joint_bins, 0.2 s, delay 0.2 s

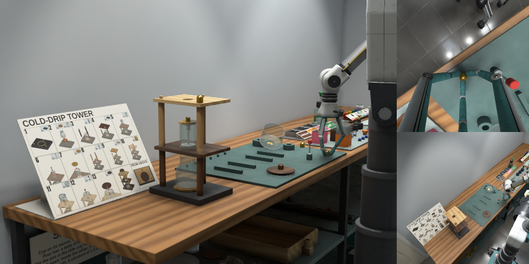R joints 49 92 -97 106 74 -44 6, 293 -599 29, 0 0 -100, 97 26 0, 14, tips 0 -12 199, 12 7 199, -13 8 199. Torso joints 528. Base. Camera -185 1524 518, 43 -88 -19, -90 -44 0

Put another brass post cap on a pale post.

129 129 130 130 129 126 128 0 128 128 128 128 128 128 128 128 128 128 128 128 128
